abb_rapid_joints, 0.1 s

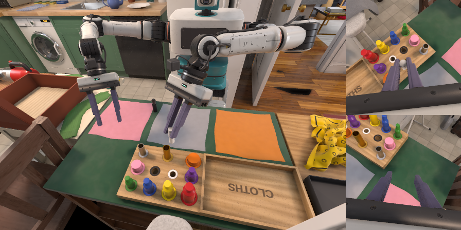R joints 116 65 -111 102 -84 57 10, 572 -293 134, 51 26 -82, 45 -89 0, 60. L joints 108 12 -96 78 88 -64 37, 609 -48 167, 46 -29 -84, -53 -85 0, 17. Torso joints 206. Base. Camera 913 46 553, -69 -19 -70, -22 97 -5
T_ROB_R: MoveAbsJ [116.1,65.4,-110.8,102.2,-84.4,56.5,9.6], vmax, fine, tool0;
T_ROB_R: g_MoveTo 60.0;
T_ROB_L: MoveAbsJ [107.6,12.4,-96.3,77.7,88.2,-64.1,37.0], vmax, fine, tool0;
T_ROB_L: g_MoveTo 17.0;
Set_torso [205.5];
Set_base [0.0,0.0,0.0];

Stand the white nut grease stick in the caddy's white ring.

T_ROB_R: MoveAbsJ [116.2,65.4,-110.8,102.2,-84.3,56.6,9.6], vmax, fine, tool0;
T_ROB_L: MoveAbsJ [106.0,8.6,-97.0,67.0,87.8,-63.9,34.9], vmax, fine, tool0;
T_ROB_L: g_MoveTo 9.3;
Set_torso [204.6];
Set_base [0.0,-0.1,0.0];
